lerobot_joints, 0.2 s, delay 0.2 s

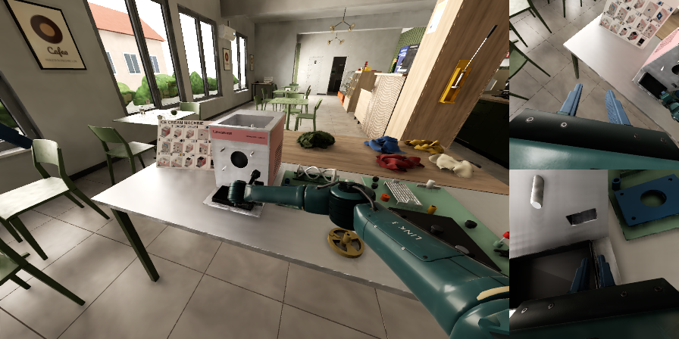R joints 76 13 -96 65 -145 76 96, 665 -131 59, 62 -36 -70, -51 -86 -1, 16. L joints 148 68 -120 100 -86 76 30, 511 380 412, 64 0 -77, 0 -100 0, 43. Torso joints 376. Base. Camera 118 -18 529, 85 -18 -50, -20 -98 0
{"right_j1.pos": 76.5, "right_j2.pos": 12.9, "right_j3.pos": -95.7, "right_j4.pos": 64.8, "right_j5.pos": -145.4, "right_j6.pos": 76.4, "right_j7.pos": 96.0, "right_grip.pos": 15, "left_j1.pos": 147.5, "left_j2.pos": 67.6, "left_j3.pos": -119.6, "left_j4.pos": 100.0, "left_j5.pos": -85.6, "left_j6.pos": 76.0, "left_j7.pos": 29.8, "left_grip.pos": 39, "t1.pos": 376.4, "forward.pos": 0.0, "left.pos": 0.0, "turn_left.pos": 0.0}

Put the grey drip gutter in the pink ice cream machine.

{"right_j1.pos": 79.5, "right_j2.pos": 18.0, "right_j3.pos": -93.7, "right_j4.pos": 75.4, "right_j5.pos": -140.8, "right_j6.pos": 84.0, "right_j7.pos": 99.8, "right_grip.pos": 21, "left_j1.pos": 147.4, "left_j2.pos": 67.8, "left_j3.pos": -119.7, "left_j4.pos": 100.4, "left_j5.pos": -85.9, "left_j6.pos": 75.8, "left_j7.pos": 30.1, "left_grip.pos": 39, "t1.pos": 379.1, "forward.pos": 0.0, "left.pos": -0.1, "turn_left.pos": 0.0}
